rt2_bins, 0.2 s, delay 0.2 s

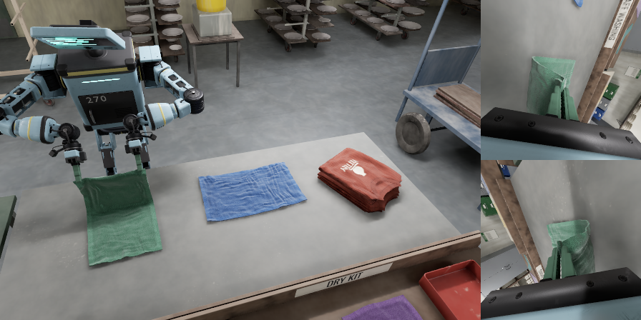R 563 -129 1002, 70 4 -71, -71 -3 -70, 5. L 553 124 1001, 70 3 -71, 71 3 70, 4. Base. Camera 1696 245 2004, -72 22 -66, 26 96 3

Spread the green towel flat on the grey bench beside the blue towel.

0 111 128 111 128 129 128 245 111 128 111 128 129 128 255 128 128 128
